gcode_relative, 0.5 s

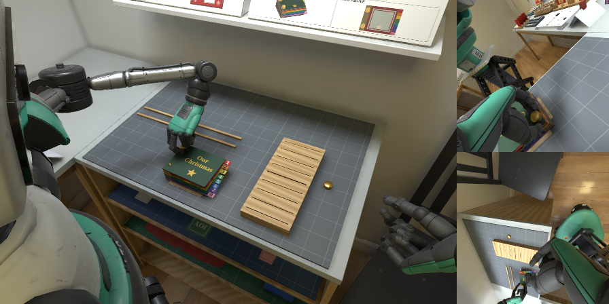R 500 -153 237, 18 97 -13, 1 -13 -99, 6, tips 15 32 124, 15 63 126, 7 44 74, -10 40 66, -21 39 60. L 381 362 69, 0 0 -100, 97 26 0, 26, tips 15 -27 124, 23 -68 126, 7 -68 125, -10 -40 60, -21 -40 54. Base. Camera 142 -237 667, 38 59 -71, 81 -59 -6

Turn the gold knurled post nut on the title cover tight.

T1 G91 G1 X0.0 Y0.0 Z0.0 A0.0 B0.0 C0.0 S6.4
T2 G91 G1 X-1.1 Y0.6 Z-0.5 A0.2 B-0.3 C46.7 S27.6
T2 M100 (ring) 0.1 -0.8 4.2
T2 M100 (little) -0.5 1.1 3.6
